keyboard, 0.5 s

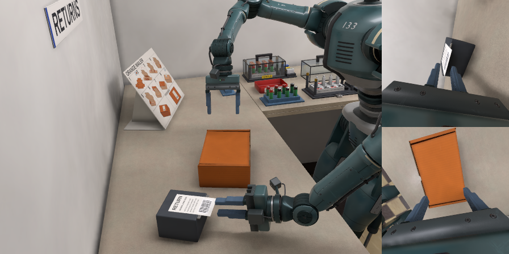R 72 492 1160, -4 98 -21, -99 -1 15, 85. L 31 599 772, -95 12 29, 11 99 -3, 26. Base. Camera 681, -3 43 90, 100 8 0

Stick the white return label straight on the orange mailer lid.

L> a17 f5 w5
